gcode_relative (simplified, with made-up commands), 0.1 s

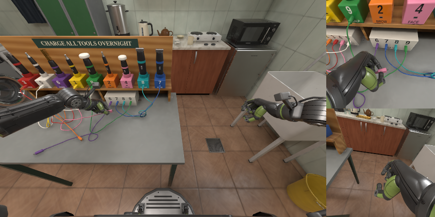R 440 -373 166, 16 43 -89, 96 -26 4, 16, tips 17 25 107, 17 69 108, 7 43 74, -10 40 66, -21 39 59. L 529 315 81, 0 -47 -88, -83 -49 26, 0, tips 17 -35 107, 19 -56 109, 7 -44 63, -10 -42 57, -22 -41 51. Base. Head 0 46. Camera 102 0 556, 69 0 -72, 0 -100 0

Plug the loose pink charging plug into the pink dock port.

T2 G91 G1 X2.0 Y-4.6 Z3.5 A-0.9 B3.3 C2.8 S0.1
